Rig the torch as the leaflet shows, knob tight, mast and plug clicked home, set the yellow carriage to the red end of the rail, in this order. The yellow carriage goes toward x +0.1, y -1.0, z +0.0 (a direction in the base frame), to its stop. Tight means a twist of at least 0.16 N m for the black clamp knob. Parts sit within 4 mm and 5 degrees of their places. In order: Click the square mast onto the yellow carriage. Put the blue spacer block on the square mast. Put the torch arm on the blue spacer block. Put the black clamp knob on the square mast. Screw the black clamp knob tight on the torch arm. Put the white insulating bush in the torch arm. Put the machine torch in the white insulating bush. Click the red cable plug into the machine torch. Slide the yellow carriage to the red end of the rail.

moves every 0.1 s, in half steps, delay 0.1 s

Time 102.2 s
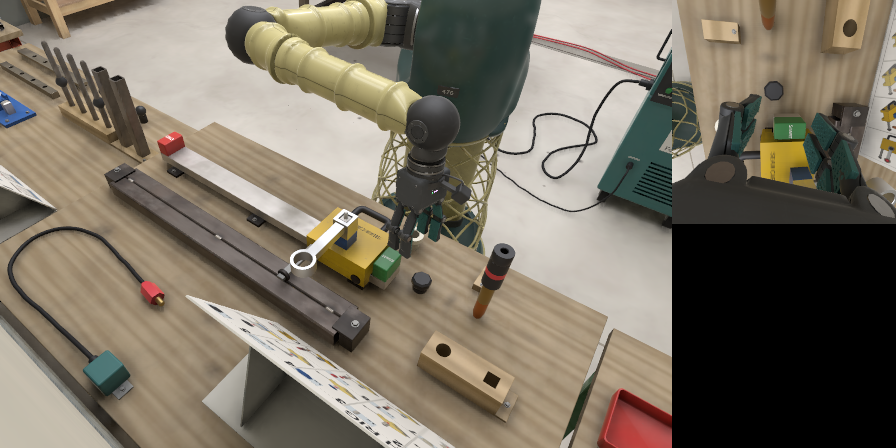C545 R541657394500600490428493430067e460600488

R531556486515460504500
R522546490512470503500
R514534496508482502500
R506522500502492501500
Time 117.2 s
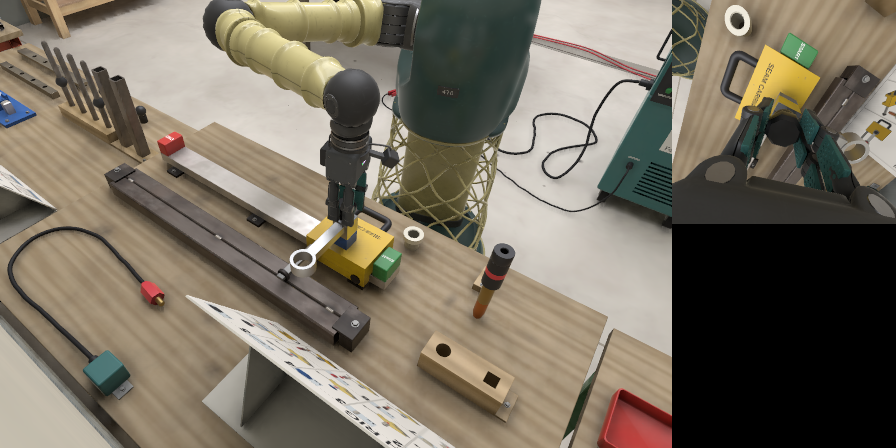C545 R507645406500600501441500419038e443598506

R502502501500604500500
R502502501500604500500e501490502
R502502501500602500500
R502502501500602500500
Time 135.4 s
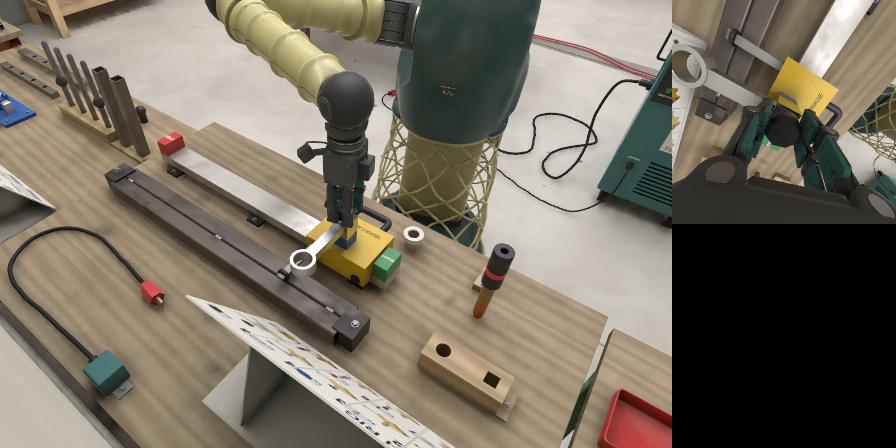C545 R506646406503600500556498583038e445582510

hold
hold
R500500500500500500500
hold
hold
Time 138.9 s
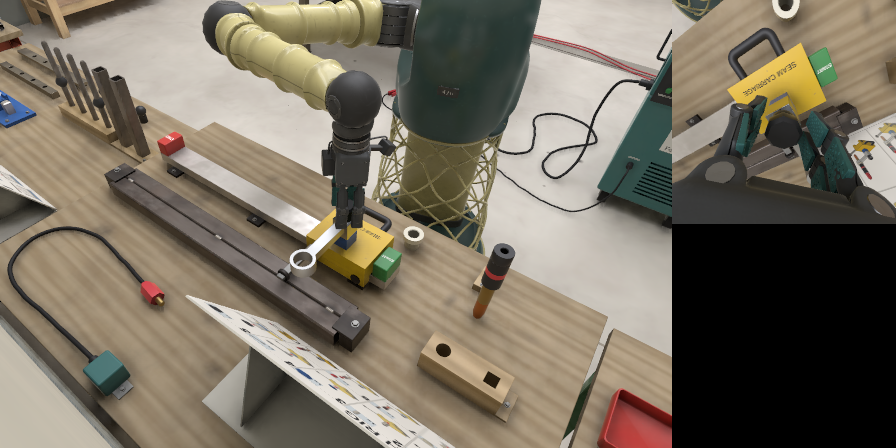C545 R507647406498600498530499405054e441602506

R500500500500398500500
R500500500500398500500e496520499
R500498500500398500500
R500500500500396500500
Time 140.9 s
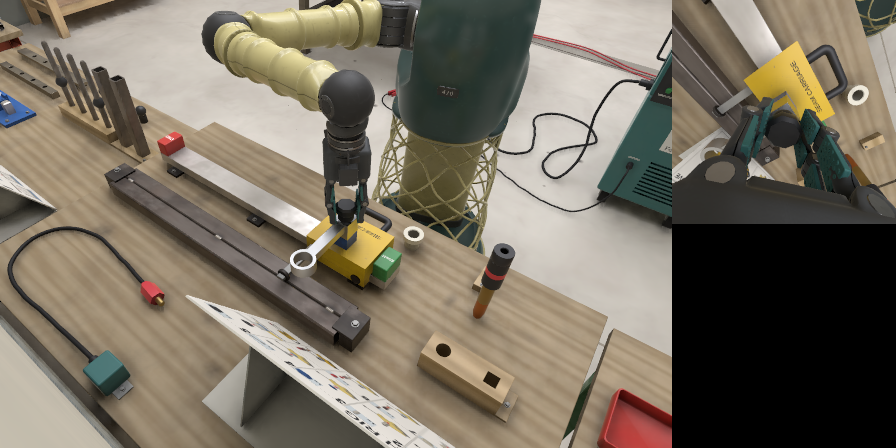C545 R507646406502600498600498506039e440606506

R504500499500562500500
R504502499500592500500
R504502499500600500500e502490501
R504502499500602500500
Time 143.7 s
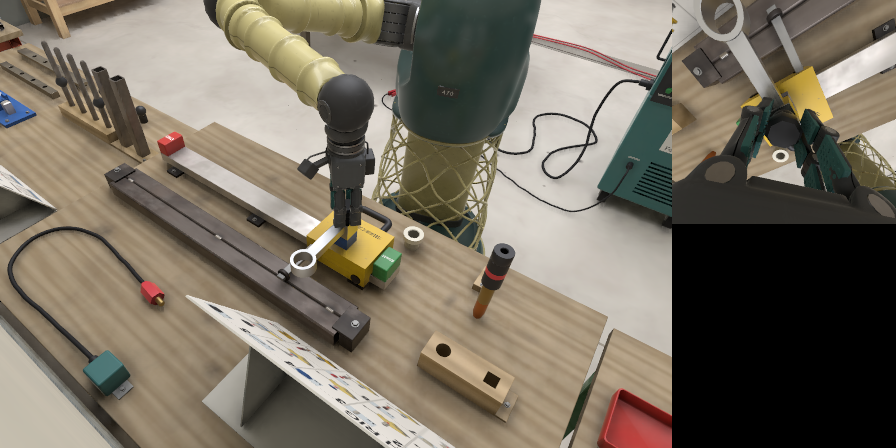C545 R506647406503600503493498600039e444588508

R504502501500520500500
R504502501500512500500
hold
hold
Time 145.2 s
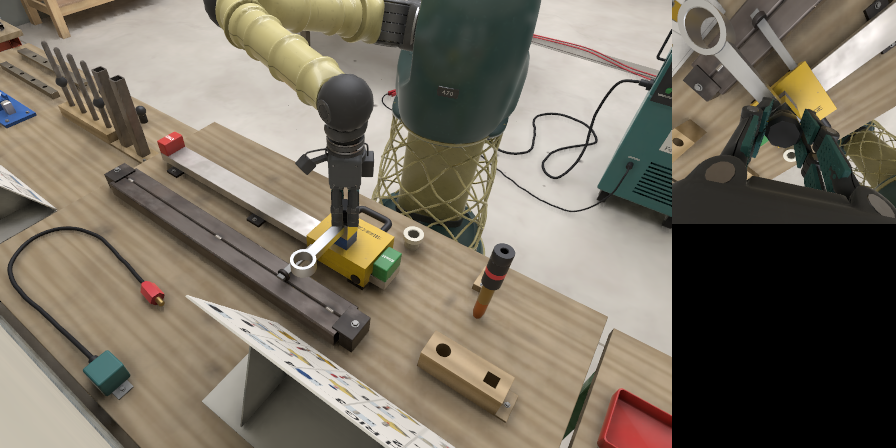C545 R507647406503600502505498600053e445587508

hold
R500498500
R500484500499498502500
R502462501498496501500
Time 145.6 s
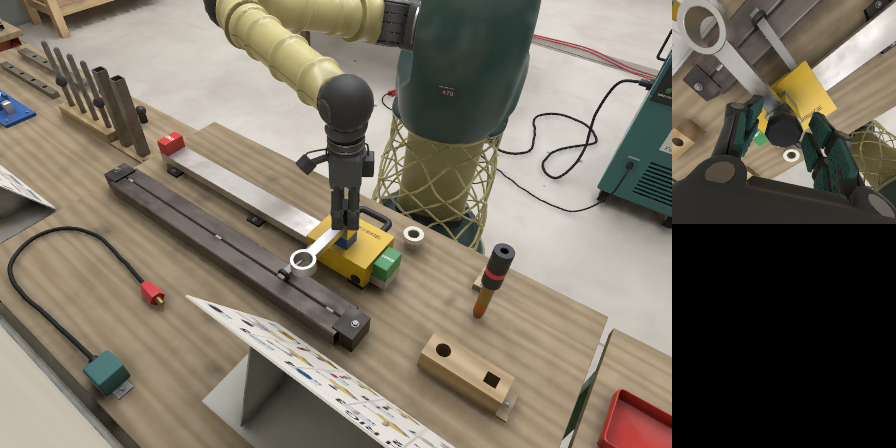C545 R506646406503600502505498600061e445586508

R511452505497490503500
R521454512494482507500
R534468518493476510500
R545482525492472512500
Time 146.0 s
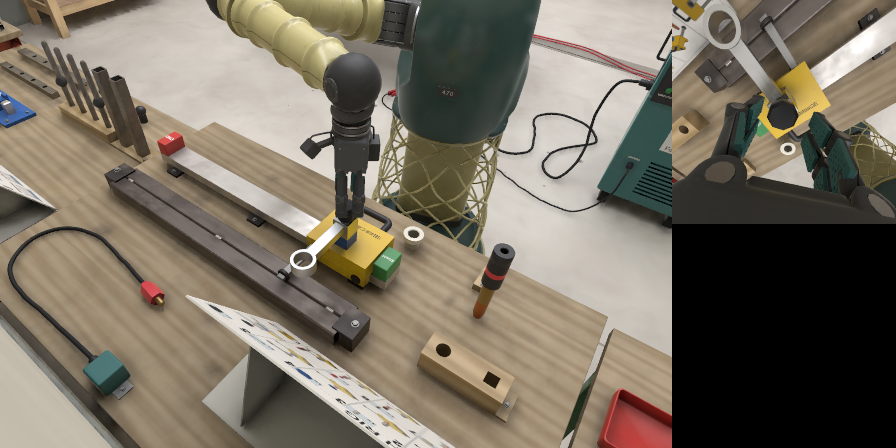C545 R509637408499600499495501600061e446581510

R548496528490468514500
R548504528490466514500
R544510527490466514500e502496499
R541512524490466514500
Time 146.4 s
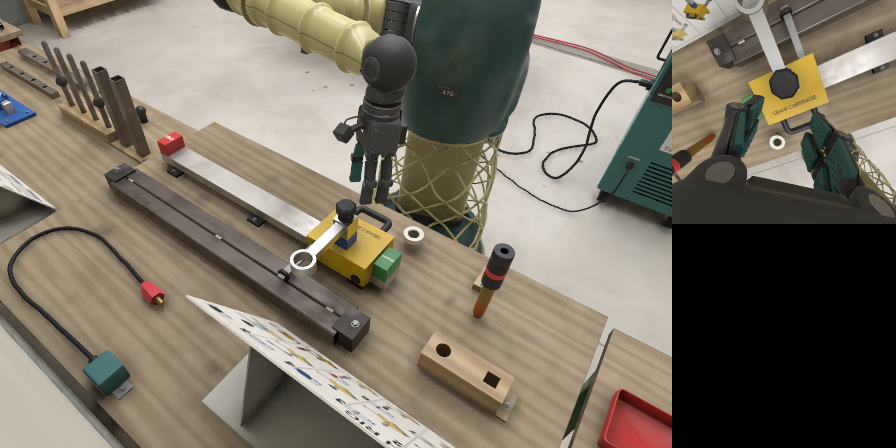C545 R519637414490599490471507595061e447578510

R540514522490466514500
R540514522490466514500
R538516521490466514500
R536520521490466514500
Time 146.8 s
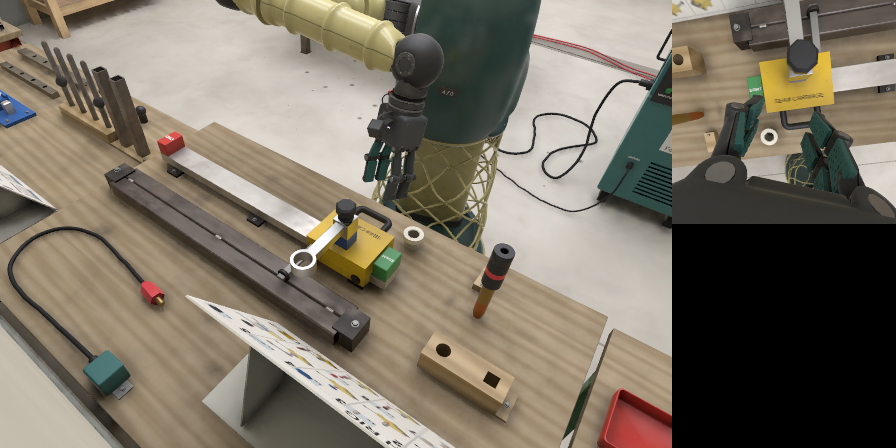C545 R528640418484596479447509584061e448576510

R536522521490466514500
R536524521490466514500
R536526519490466514500e502508494
R536530519490466514500
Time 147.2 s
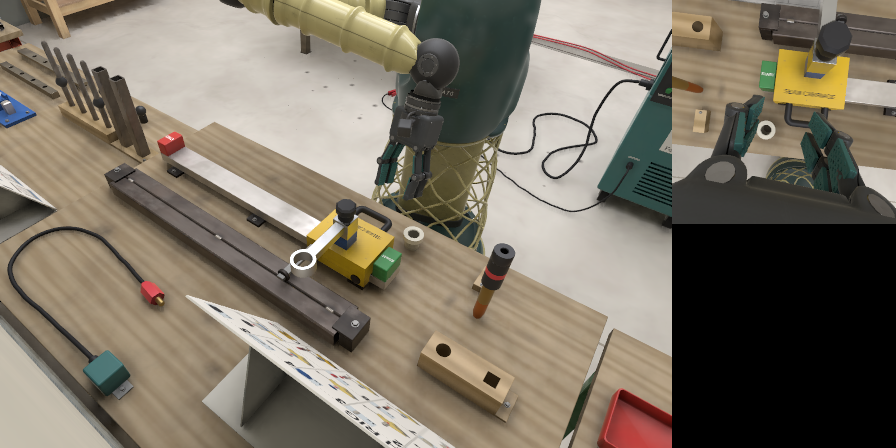C545 R536645423480592467426508567061e449576509

R537534517490466512500
R537538517490466514500
R535544514490468512500
R532548511492472512500
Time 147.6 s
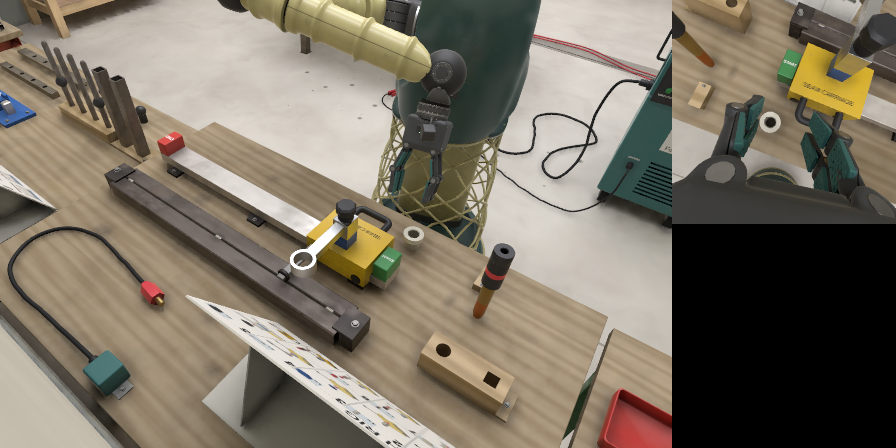C545 R543653426481587455411504545061e451578506

R523544507493478509500
R515538500494484505500
R507526498498490501500
R501516496499496502500
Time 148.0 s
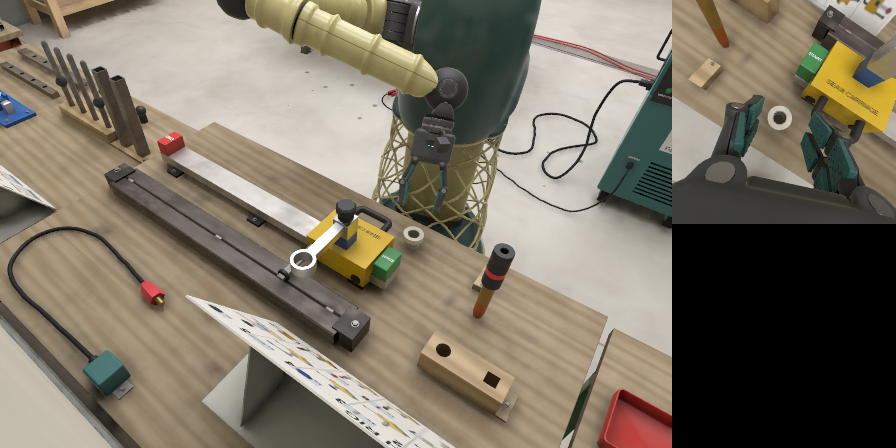C545 R548662427484584448405501531061e452581503

R501506496
hold
hold
R499516489
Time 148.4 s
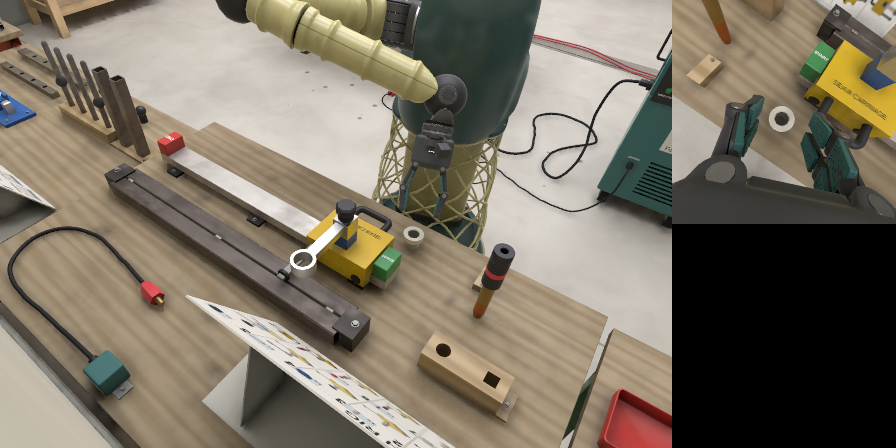C545 R548663426483584448405500530061e452581503

R496532478
R494544471e499534483
R491546473
R492538477
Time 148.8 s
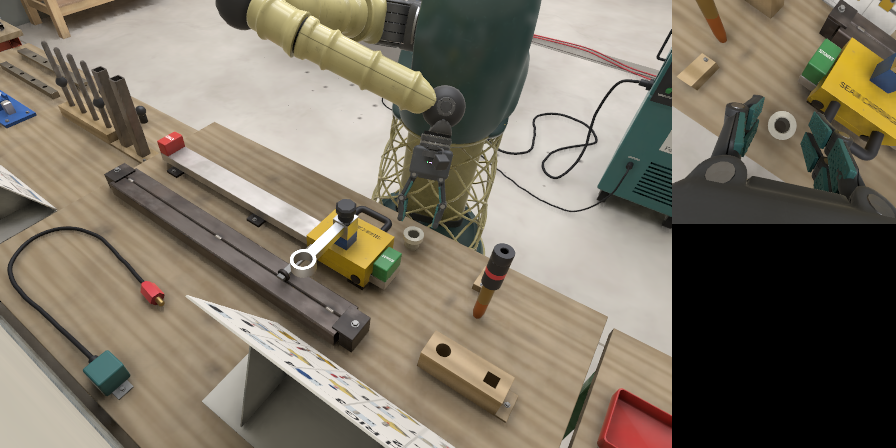C545 R547670422483584449405500530061e453587499

R496526484
R498514491
R499508496
hold
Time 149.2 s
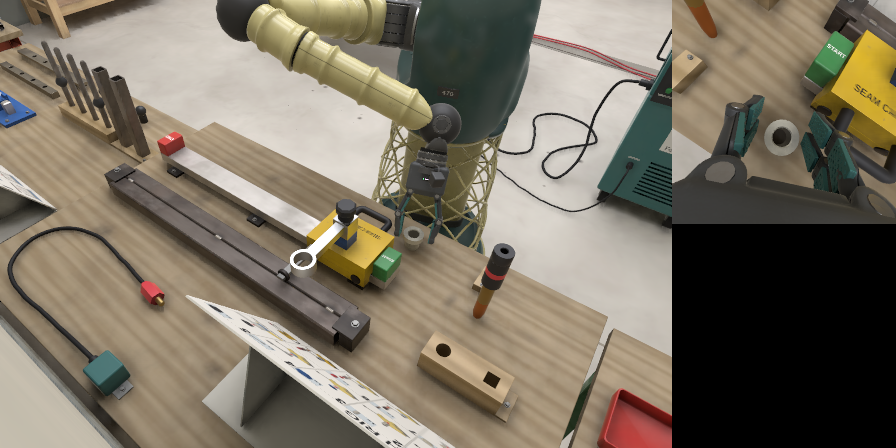C545 R546675419483584448405500531061e453589498

hold
hold
R498500499500500500473
hold
hold
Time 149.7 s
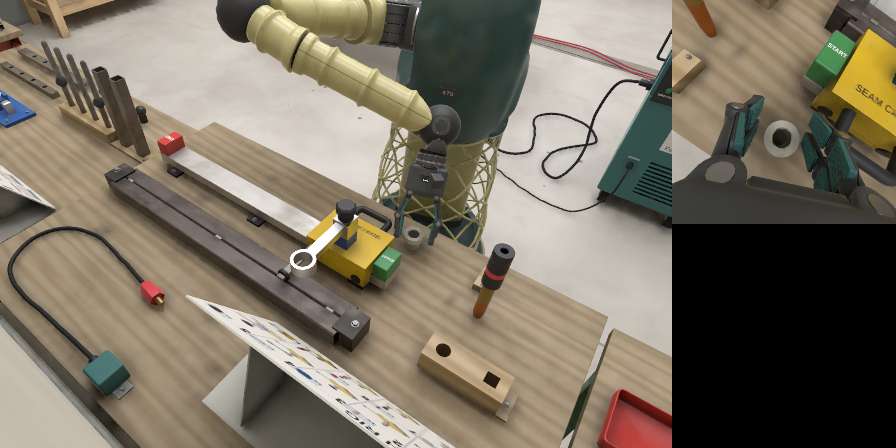C545 R545676418483584448405500530056e453589498

hold
hold
R499496502
R499480502
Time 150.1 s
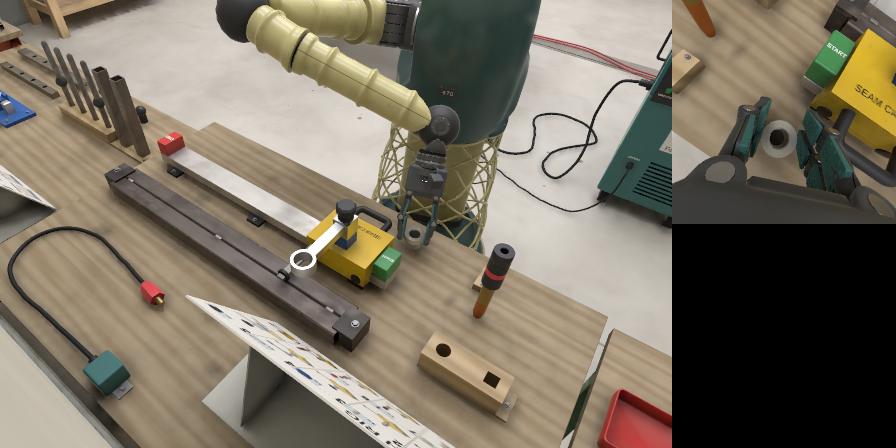C545 R545675418483584448405500530044e452589498

R500460500
R495440496
R486426492
R475412487
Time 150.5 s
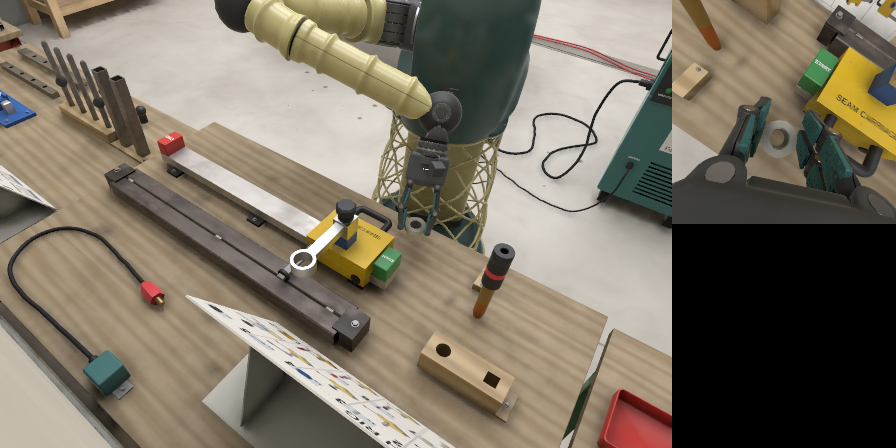C545 R544664418483584448405500530044e452583502

R466402482e482464541
R457400477e480470542
R449406473
R442410469500500500500
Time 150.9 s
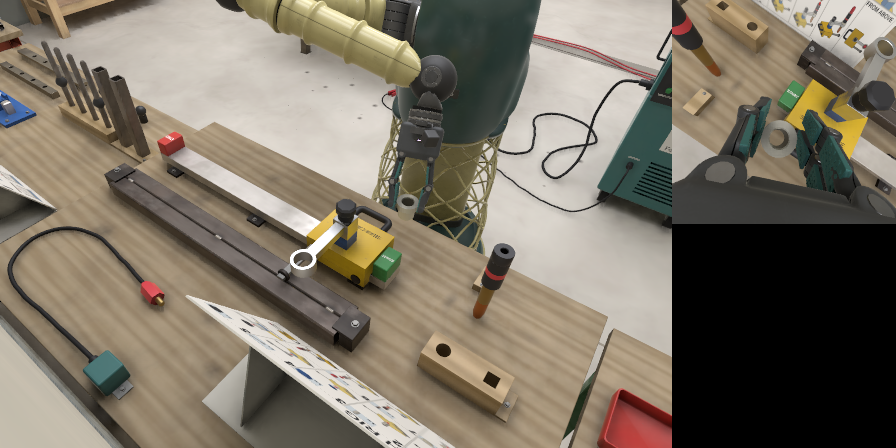C545 R534643413484584448405500530044e448576512

R437418465
R427426458
R420440454500500500500
R412458450e479512521
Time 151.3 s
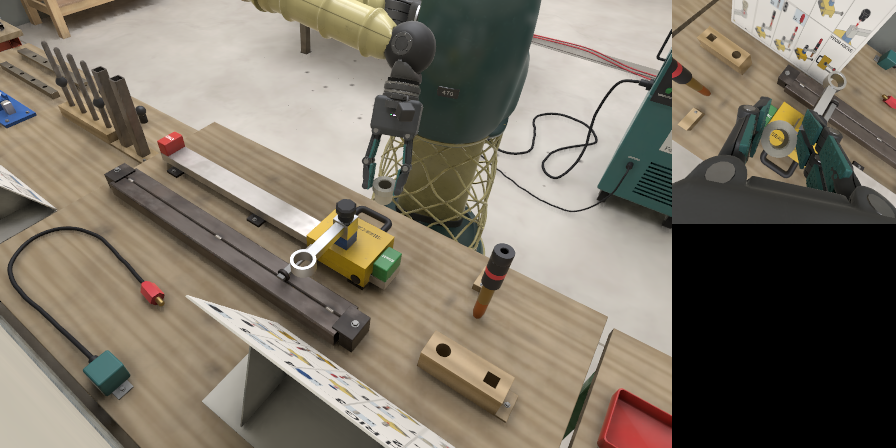C545 R519627404485585449405501530044e444573519

R407474448500500500500e480520513
R406494444e481526507
R408510442500502500500
R421528448
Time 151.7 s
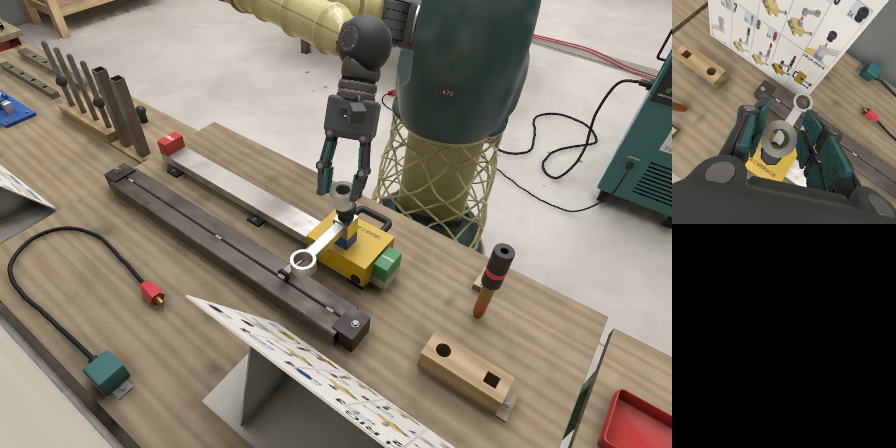C545 R498625393485585450405501530044e440578521

R437534453
R458534465
R479528477
R495520488
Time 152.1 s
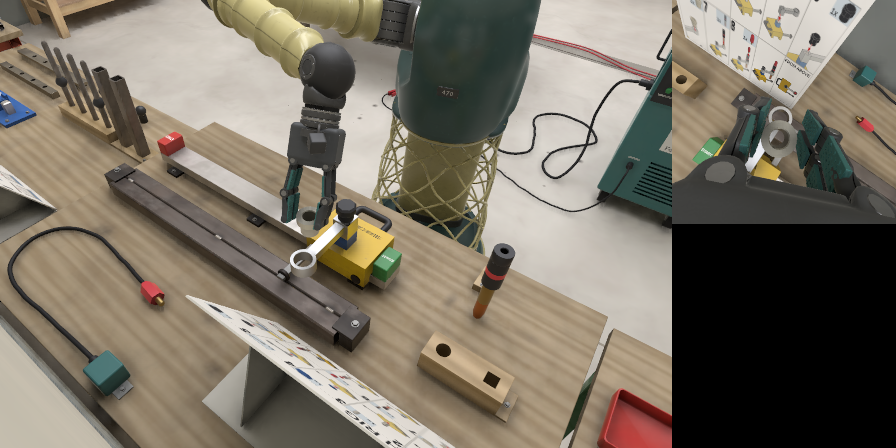C545 R488632385485585450405501531044e439583519

R500514494
hold
hold
hold
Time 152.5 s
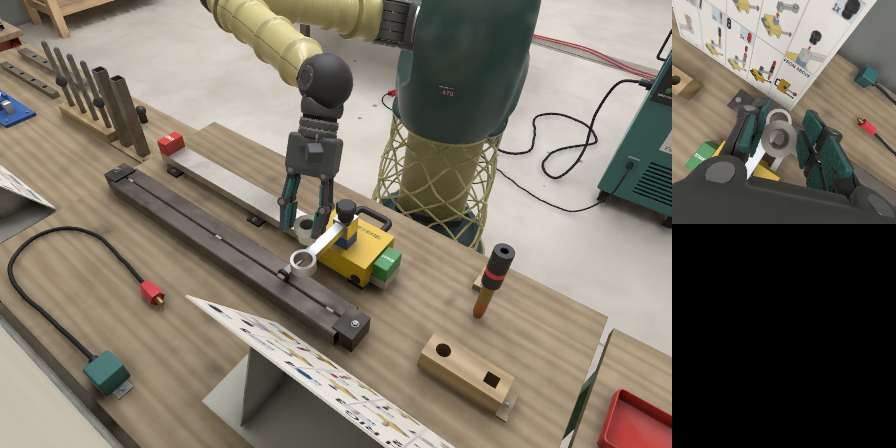C545 R488634384484585449405501531044e439583518

R497506480
R492514462
R490520464
R493518475
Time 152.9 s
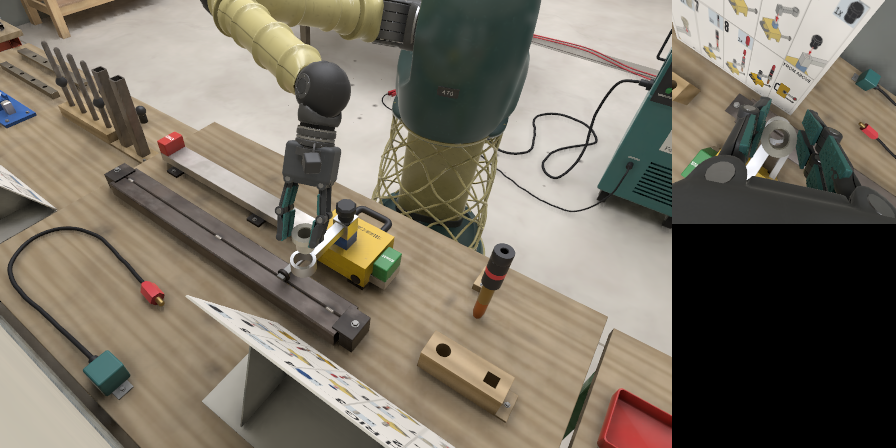C545 R486636378484585450405501531044e441585514

R497512489
R501512498
R502512501
R501512502
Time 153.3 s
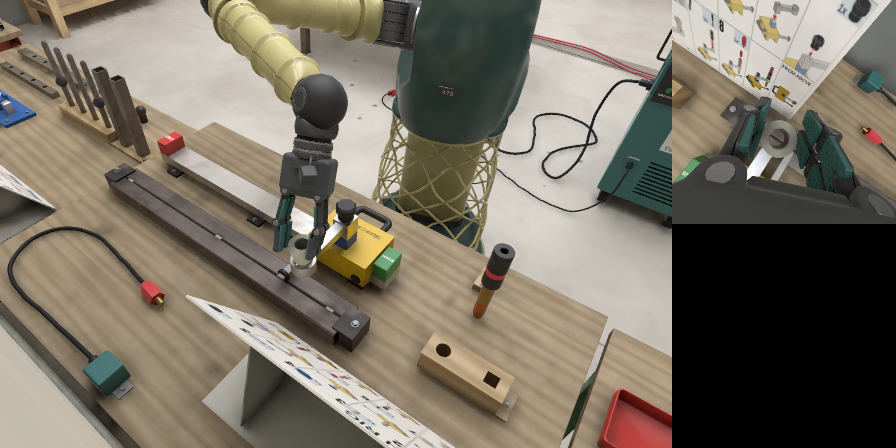C545 R486639377484585449405501531044e441586513

R502512501
R502514501
R502520501
R502526501
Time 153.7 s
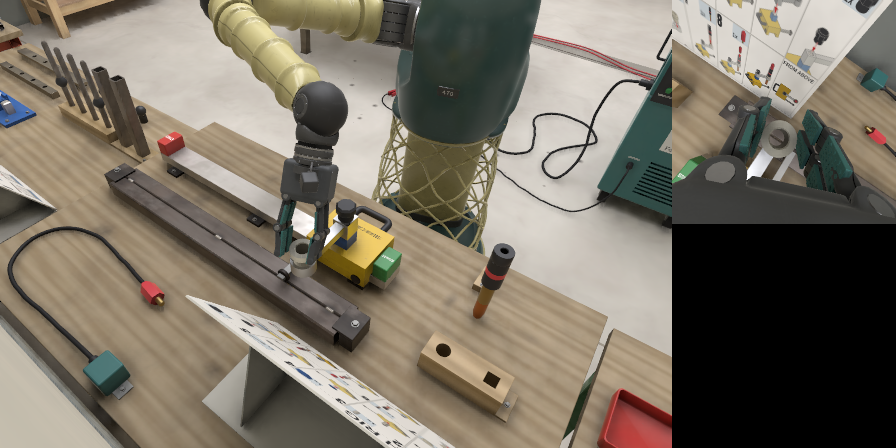C545 R486643377484585449405501531044e441587513

R500524500
R500516500
R502508501
hold
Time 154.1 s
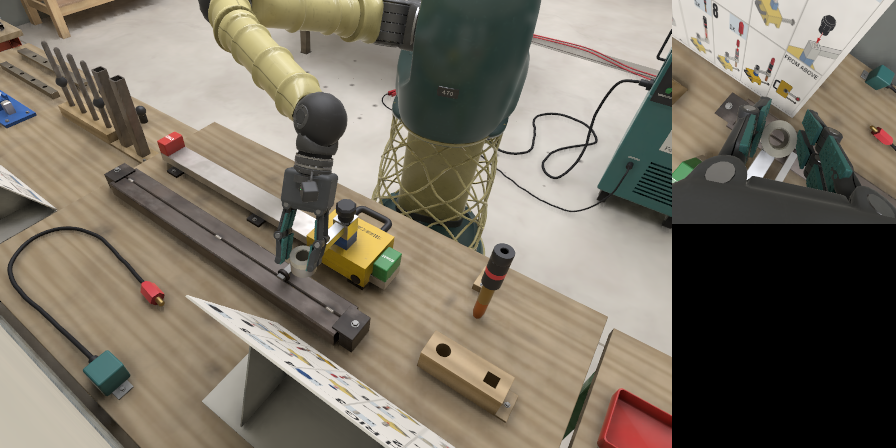C545 R486646377484585449405501531044e440589513

hold
hold
R500500500
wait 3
R502500501500500500524
hold
hold
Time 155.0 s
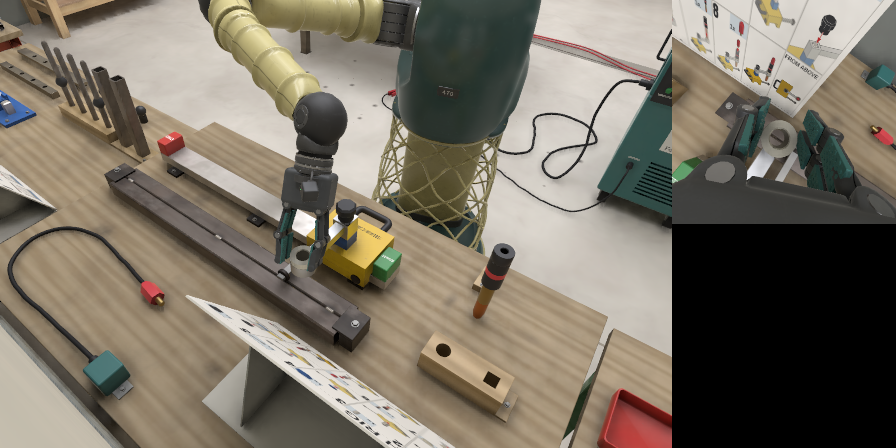C545 R486647377485585449405501531065e440589513

hold
R501492502
R506476508
R516462515
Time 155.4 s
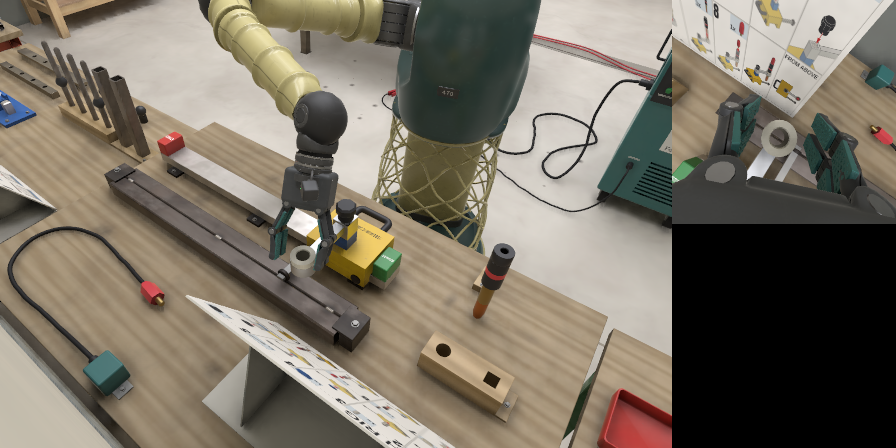C545 R486645378484585449405501531068e440588513

R538454519500498500500
R563454518
R586460519498496501500
R603468517498494501500
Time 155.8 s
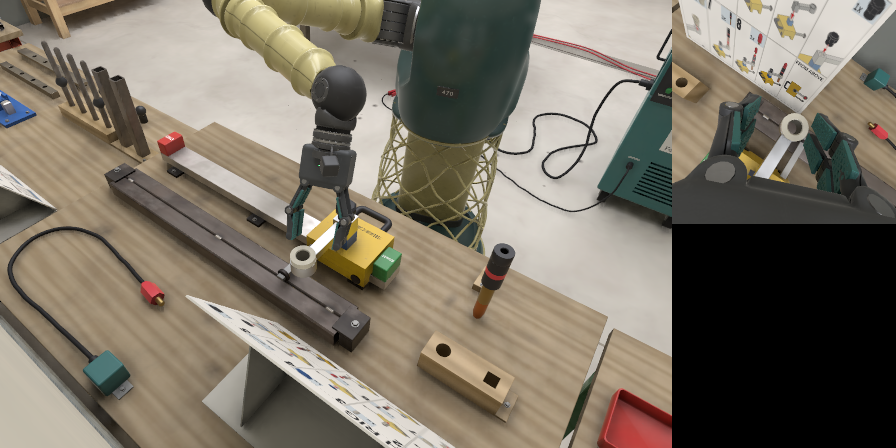C545 R499635382485584448404501529068e443581513

R608472516498494501500
R610476515498494499500e536478469
R611480513498492499500e539482467
R611482513498492501500e543478467
